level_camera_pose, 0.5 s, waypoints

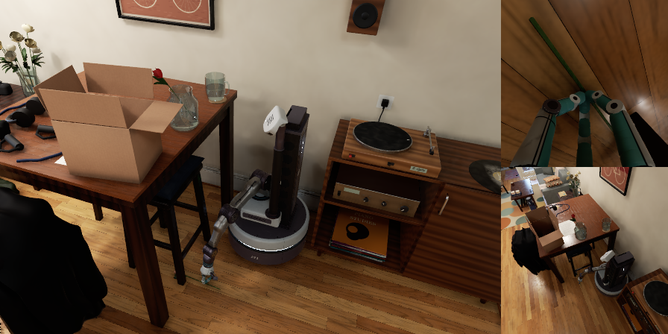R -210 1713 1196, -15 97 -18, -98 -17 -12, 0, tips 0 -5 122, 6 3 124, -5 3 123. Camera 1729, 2 59 81, 100 -3 0
R448928549485597482402483488000t500500500i500500500m500500500

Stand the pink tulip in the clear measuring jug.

R462929547491599486402489487000t500505497i489494494m509495494
